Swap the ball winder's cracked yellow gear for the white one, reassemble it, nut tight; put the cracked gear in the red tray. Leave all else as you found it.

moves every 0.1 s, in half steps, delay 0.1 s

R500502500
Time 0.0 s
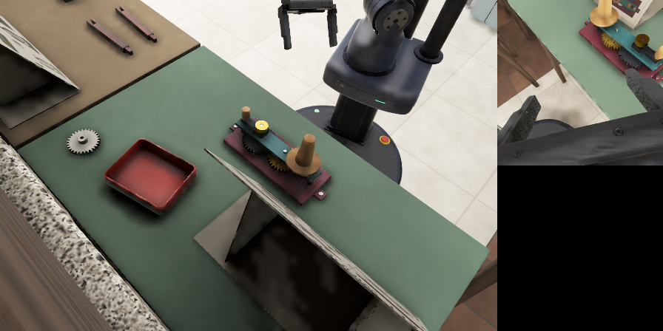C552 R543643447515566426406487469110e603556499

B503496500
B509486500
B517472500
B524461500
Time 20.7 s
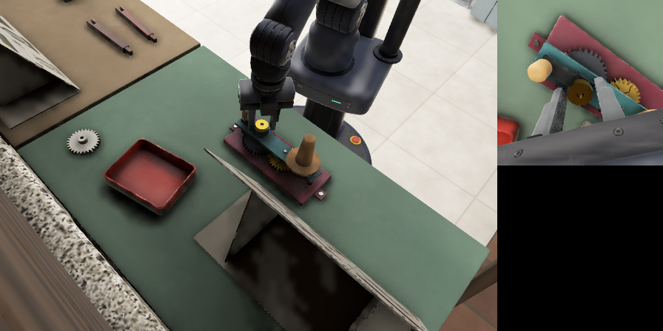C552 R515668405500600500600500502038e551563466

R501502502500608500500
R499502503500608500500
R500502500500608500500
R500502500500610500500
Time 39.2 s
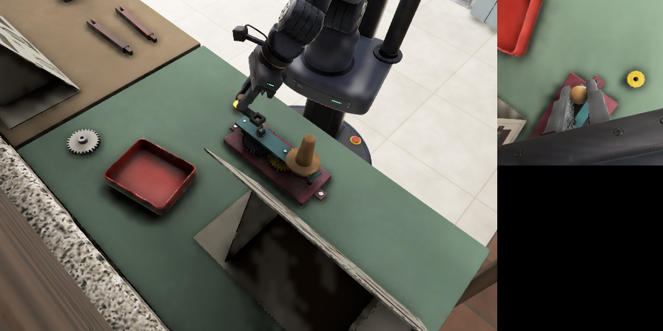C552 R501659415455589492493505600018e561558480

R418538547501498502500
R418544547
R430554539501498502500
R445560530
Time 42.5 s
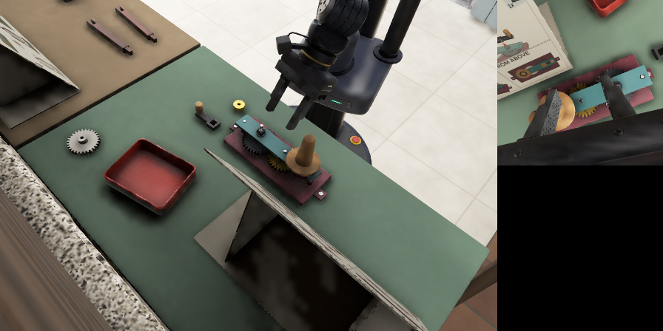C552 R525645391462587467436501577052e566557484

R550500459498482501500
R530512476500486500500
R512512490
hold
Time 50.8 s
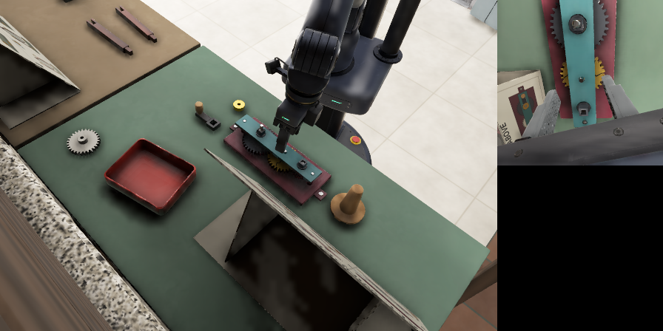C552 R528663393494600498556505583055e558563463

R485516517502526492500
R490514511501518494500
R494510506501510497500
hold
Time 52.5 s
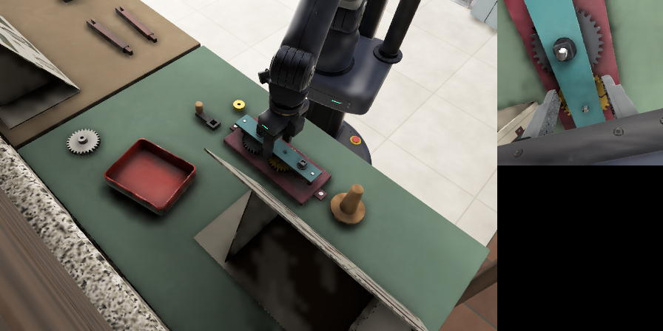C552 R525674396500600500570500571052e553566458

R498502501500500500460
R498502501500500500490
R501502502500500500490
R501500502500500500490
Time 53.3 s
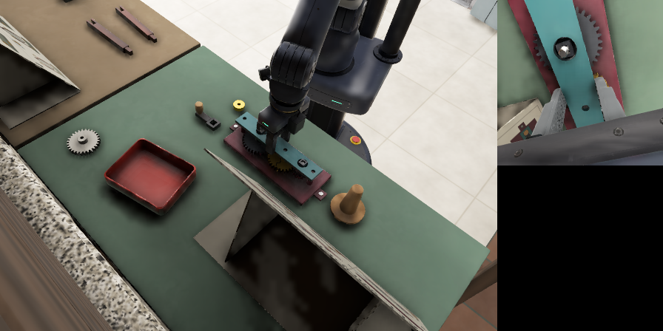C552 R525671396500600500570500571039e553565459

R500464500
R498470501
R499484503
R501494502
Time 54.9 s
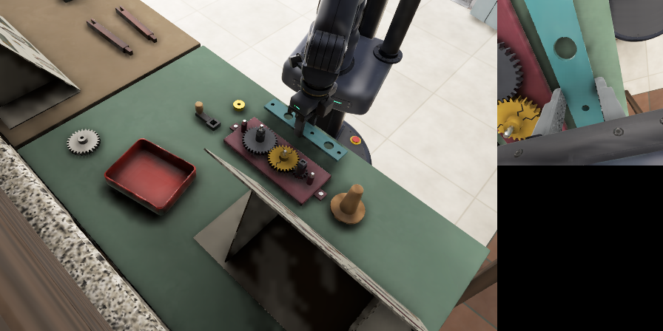C552 R543679414500600500571500571039e561560471

R501530502
R500522500
R500512500
hold
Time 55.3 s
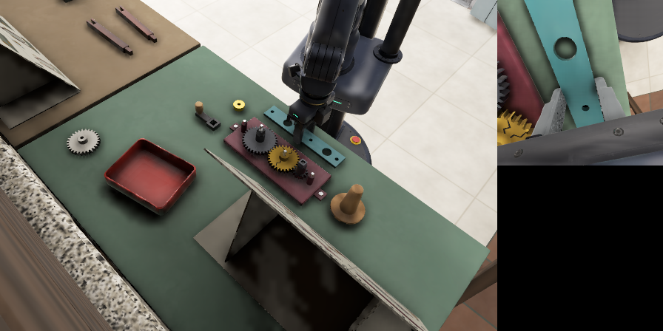C552 R543685414500600500571500571039e560562466

hold
R498504501500500500514
hold
hold
hold
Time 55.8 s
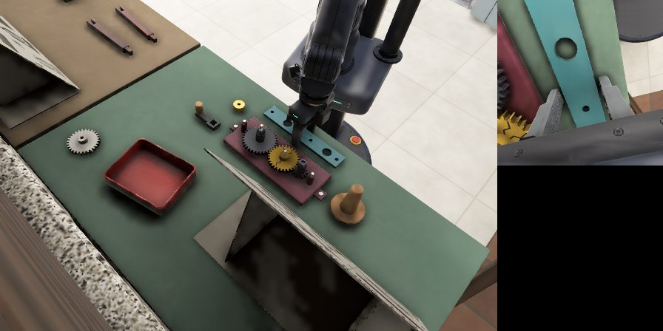C552 R543685414500600500571500571053e560562466

R500496500498498501500
R500484500499494503500
R496478498502486506500
R493480493501478509500
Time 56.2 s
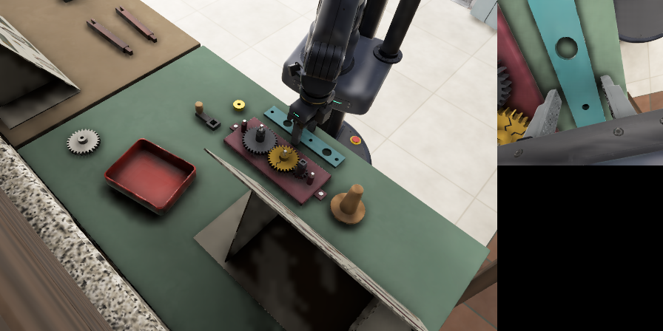C552 R543684414499600499569501572053e560561467

R491482489500470512483
R487484487500466514500
R485486484500466514500
R487486482500466514500
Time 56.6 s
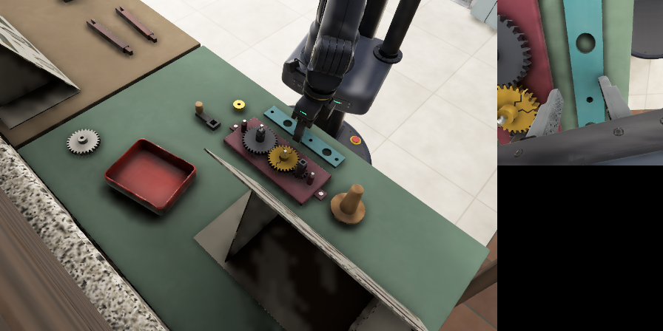C552 R541679412490600499552506585043e562560470

R487486482500466514500
R487486482500466514500
R485486481500466514500
R485488481500466514500
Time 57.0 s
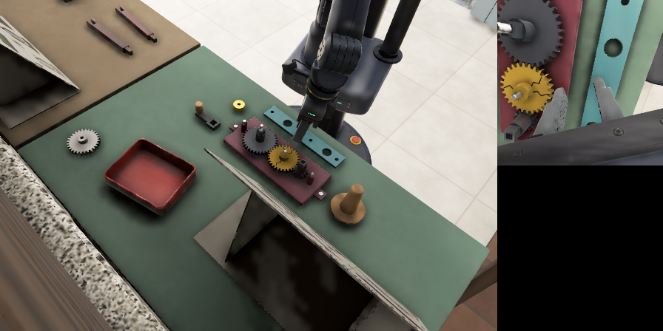C552 R538676408480598495527511596036e564560470

R485488481501466516500
R487488480501466516500
R487486480500466514500
R487486480500466514500
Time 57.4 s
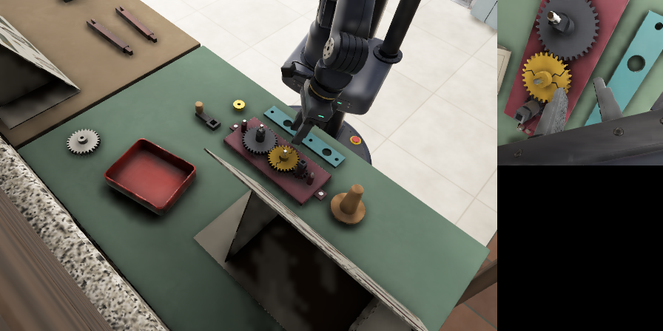C552 R535673403471595489501512599036e564560471

R487488480500464514500
R487490480500466514500
R485488481500466514500
R487488480500466514500
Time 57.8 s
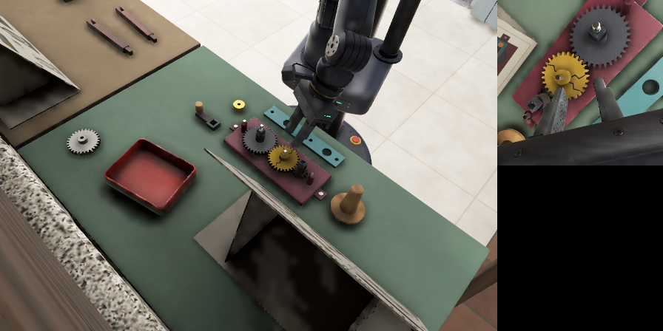C552 R532669399465592480474511596036e565559472

R486488478500464514500
R486490478500464514500
R487492480501468513500
R490496480501470513500
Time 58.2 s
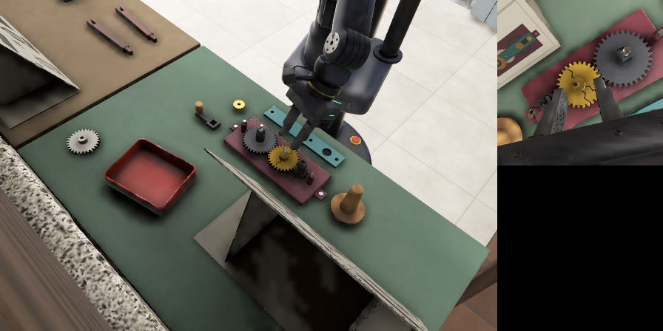C552 R529667394462588471448506585036e565559473

R492500484499476510500
R495506492500482507500
R498506497499490506500
R499504498499496503500
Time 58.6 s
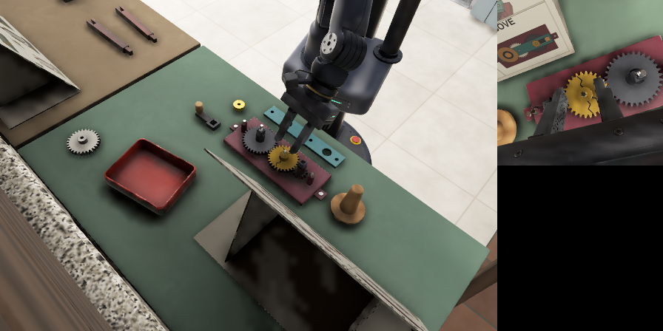C552 R528666391461585464433501574036e564559473

hold
hold
hold
R501516502
R501530502
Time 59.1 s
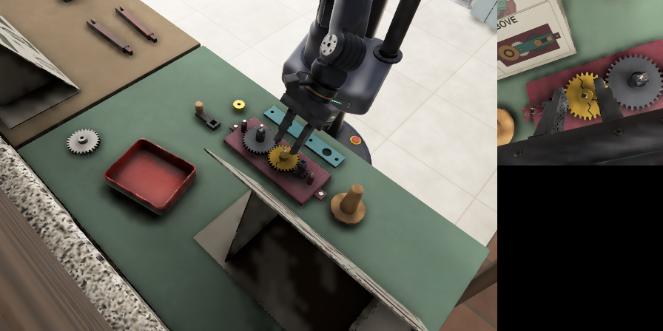C552 R528666390461584463432500573036e564559472

R499538503501498497500
R498536501
R498530501500500500500
R500522500
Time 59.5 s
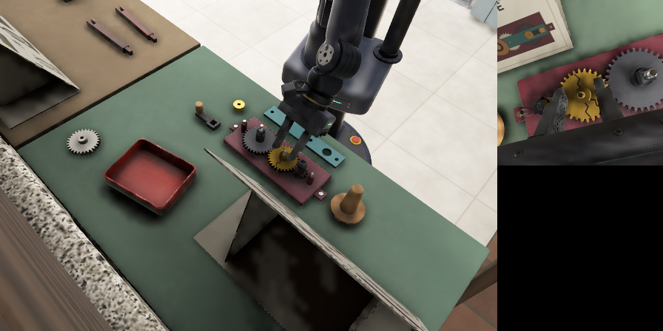C552 R528673391462585463431501573036e563561467

R501514502
hold
hold
R500500500500500500464
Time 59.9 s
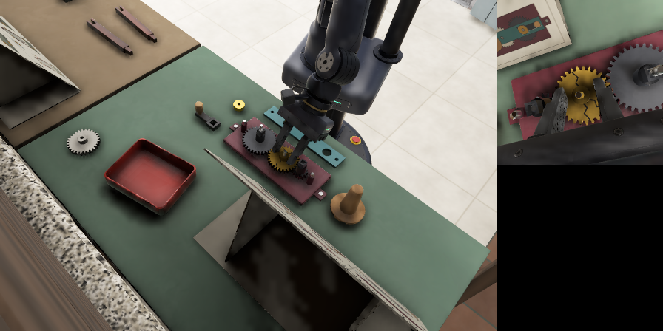C552 R528676391462585463431501573036e562562465

hold
hold
hold
hold
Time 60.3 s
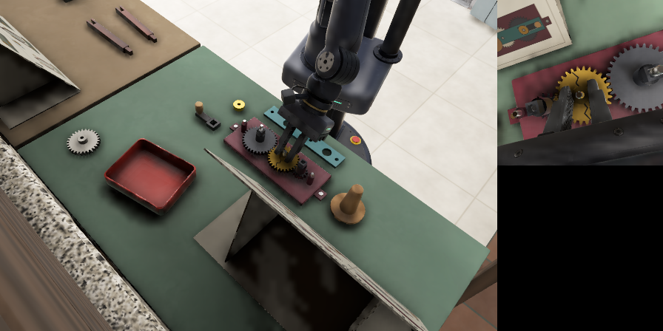C552 R528676391462585463431501573020e562562465

hold
R500500500
R500490500
R501478502
R501464502
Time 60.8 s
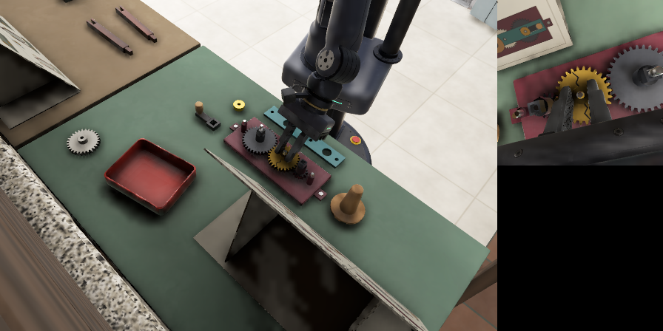C552 R528674391462585463431501573020e563561466

R500456500
R500458500
R498466501
R498480501
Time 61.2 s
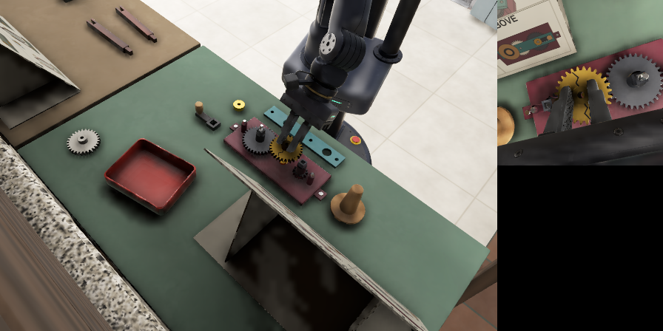C552 R528665391462585463431501573020e564559473

hold
R500502500
hold
R498498501
R487484499500504500500
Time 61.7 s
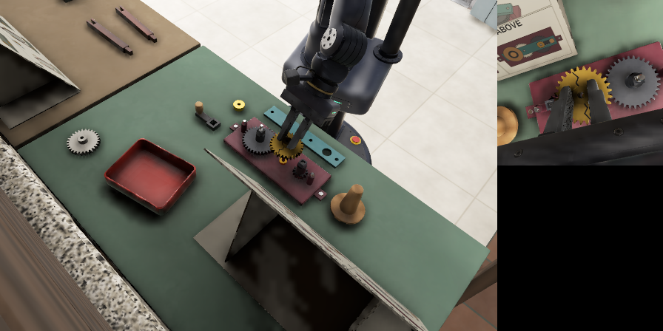C552 R528664391462585463431501573020e565559475

R472468497500508500500
R442468491500510500500
R413478486500514500500
R395494484500516500500
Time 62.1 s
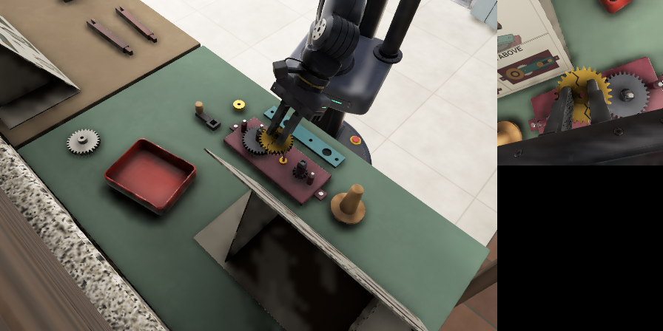C552 R518657389460585465436501577020e564558476

R392506483500516500500
R388510484500516500500
R389512485498516501500
R388514484499518503500
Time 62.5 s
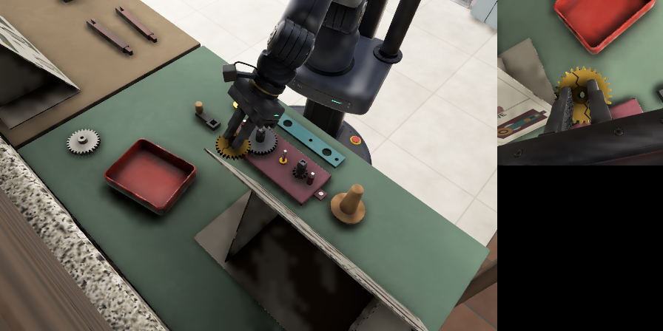C552 R495658385457585471445501584020e555562467

R389514482501518502500
R389514482500516500500
R391516484498516501500
R399522486499516503500
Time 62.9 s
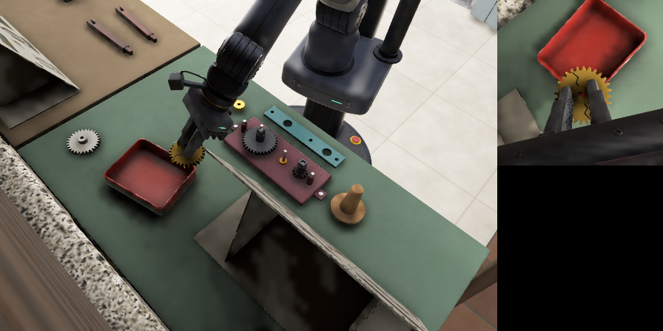C552 R471661381453585476456501590020e543569457

R413528486501514502500
R441530490500510500500
R468528494498506501500
R487518499498504501500
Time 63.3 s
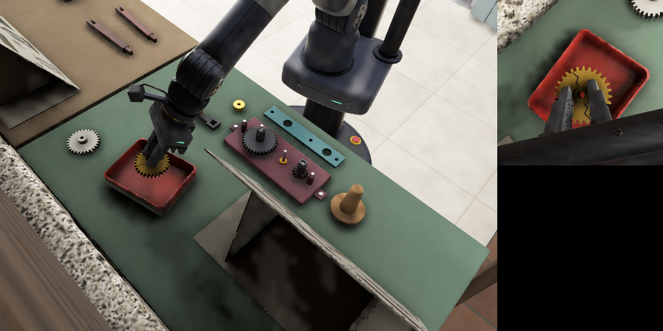C552 R454667379451585481465501594020e532579449

hold
hold
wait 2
R500522500
R500544500
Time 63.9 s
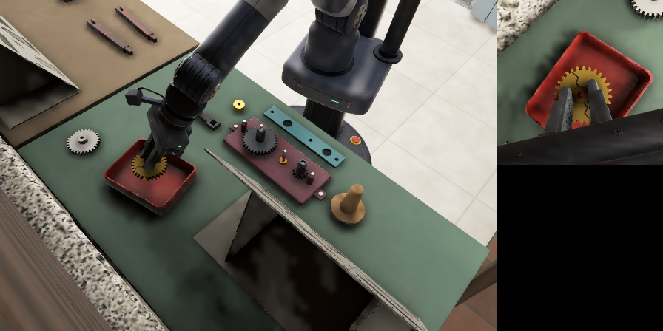C552 R453668379451585481466501594020e530580448

R498550501
R499542503
R501534502
R501524502
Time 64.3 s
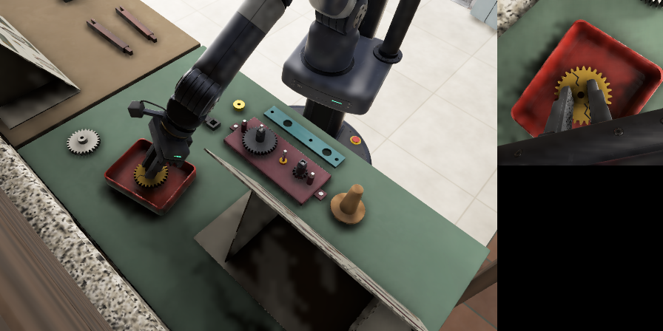C552 R453677379451585481466501594020e528584446

R500512500
R500504500
hold
hold
R500502500
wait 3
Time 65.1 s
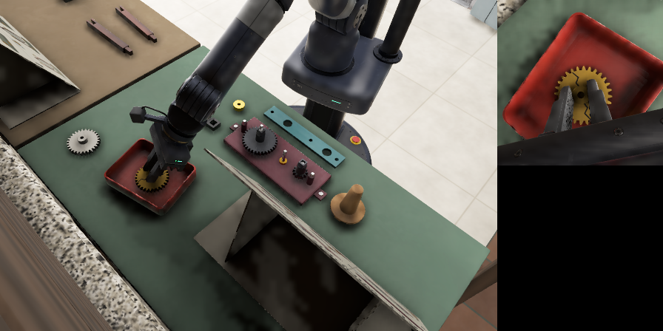C552 R453680379451585481466501594020e527585445

R501502502500500500514
hold
hold
hold
R500494500
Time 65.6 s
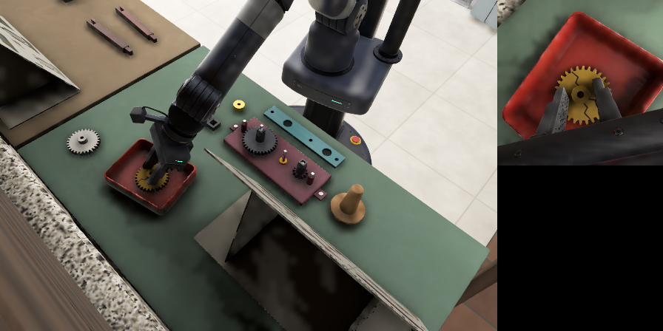C552 R453680379451585482466501594034e527585445

R500476500
R493462504
R478460514500504500500
R458466527500508500503
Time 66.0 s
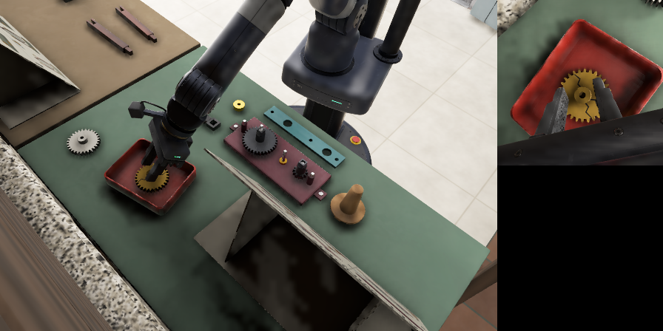C552 R453676379451585481466501594034e528583446

R433478540501510502500
R420492549501512502500
R414500552498514501500
R410502552498514501500
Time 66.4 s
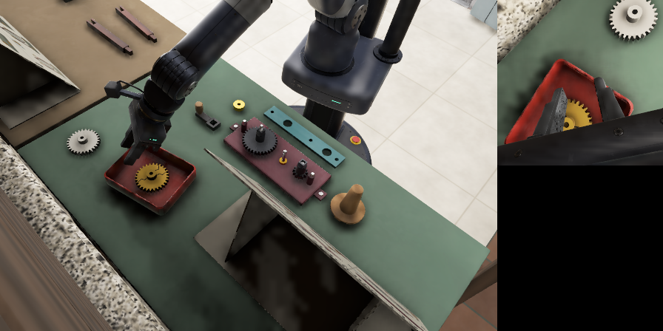C552 R440670387449585486473500596037e523584449

R412504551501512502500
R418504550501512502500
R425506545499512503500
R440510536499510503500
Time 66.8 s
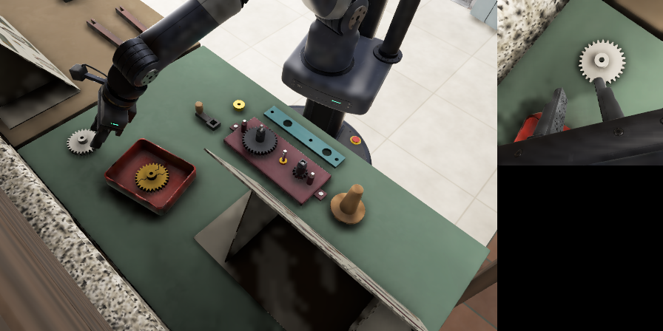C552 R420671398447584490483500598037e513591452

R458514524501508502500
R476514515
R490508506
R498504501498500501500
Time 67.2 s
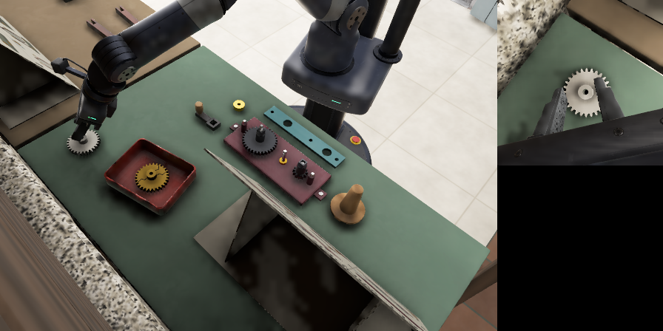C552 R411673403446584494488500599037e508596453

hold
hold
R501500502
hold
hold
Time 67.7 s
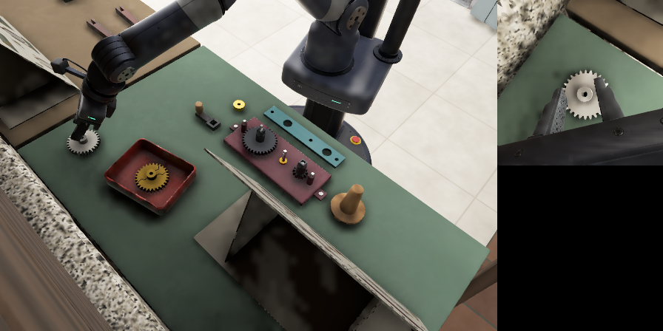C552 R410673404446584493488501599037e508596453

R503500501
hold
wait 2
R498520501
R497536502
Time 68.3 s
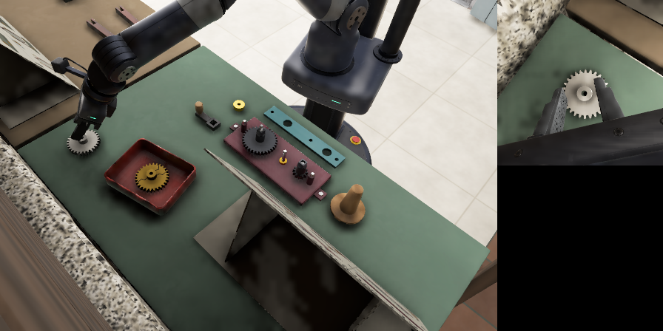C552 R410673404446584493488501599037e508596453

R498540501
R501528502
R500516500
R500506500
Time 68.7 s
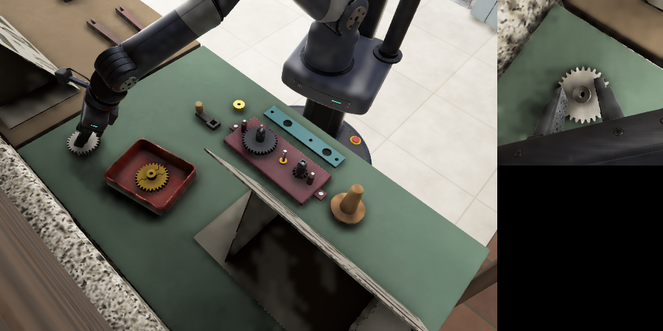C552 R410680404446584493488501599037e506599452

hold
R501500502500500500463
hold
hold
